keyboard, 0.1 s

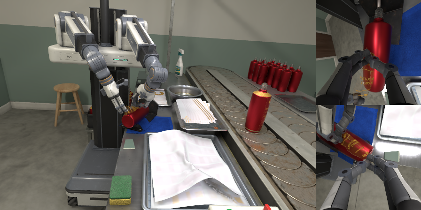R -138 401 879, 42 90 12, 23 2 -97, 0, tips 0 -3 146, 12 4 148, -12 3 146. L -77 414 974, -38 80 45, 79 54 -30, 0, tips 0 1 144, 12 -4 147, -12 -5 146. Camera 529, 3 38 92, 100 -7 0

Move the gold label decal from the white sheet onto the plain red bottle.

R> thumb 0 -9 1 index 0 9 1 middle 0 7 1
